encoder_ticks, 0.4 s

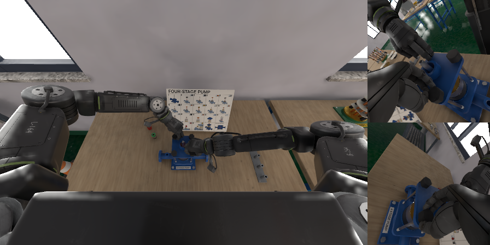R joints 61 47 -104 133 29 -48 37, 312 -44 1025, 0 0 -100, 43 90 0, 20, tips 11 24 104, 20 56 105, 5 58 105, -9 36 47, -18 35 43. L joints 80 33 -111 97 117 -47 -74, 403 38 1027, 1 0 -100, 50 87 0, 0, tips 3 -44 96, 20 -54 105, 5 -50 104, -8 -36 47, -18 -35 43. Torso joints 933. Base. Head 0 57. Camera 124 -4 1589, 54 0 -84, 0 -100 0
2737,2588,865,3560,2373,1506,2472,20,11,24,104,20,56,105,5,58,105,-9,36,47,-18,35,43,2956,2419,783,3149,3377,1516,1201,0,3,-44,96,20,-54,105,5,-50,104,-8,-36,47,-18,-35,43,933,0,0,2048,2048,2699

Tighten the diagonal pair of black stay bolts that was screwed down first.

2738,2586,867,3561,2373,1498,2476,24,11,21,104,20,59,105,5,61,106,-9,36,47,-18,34,44,2954,2427,781,3152,3376,1515,1197,4,13,-31,104,19,-49,104,5,-49,105,-8,-36,48,-18,-35,43,932,0,0,2048,2047,2699
